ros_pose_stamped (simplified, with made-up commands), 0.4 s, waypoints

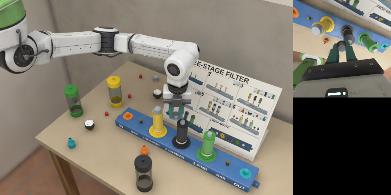R 596 -402 194, -1 1 -100, 39 -92 -1, 24. Base. Camera -144 -689 1002, 65 35 -68, 45 -89 -3
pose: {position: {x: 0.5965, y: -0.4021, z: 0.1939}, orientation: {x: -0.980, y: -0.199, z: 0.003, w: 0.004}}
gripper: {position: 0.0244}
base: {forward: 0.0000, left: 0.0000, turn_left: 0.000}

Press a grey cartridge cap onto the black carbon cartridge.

pose: {position: {x: 0.6072, y: -0.4264, z: 0.1999}, orientation: {x: -0.980, y: -0.199, z: 0.001, w: 0.001}}
gripper: {position: 0.0124}
